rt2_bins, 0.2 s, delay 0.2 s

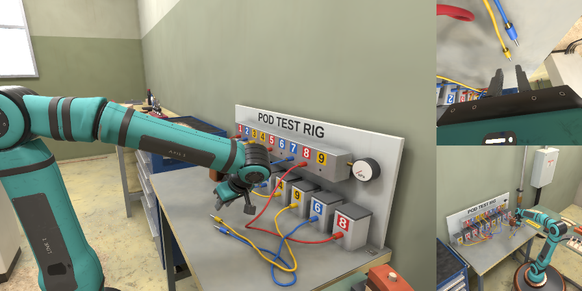R 436 -125 80, 9 60 -80, -99 16 0, 27. Camera -61 -607 479, 68 68 -28, 70 -71 -2

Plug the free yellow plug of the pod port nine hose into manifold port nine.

0 129 130 116 130 128 130 193
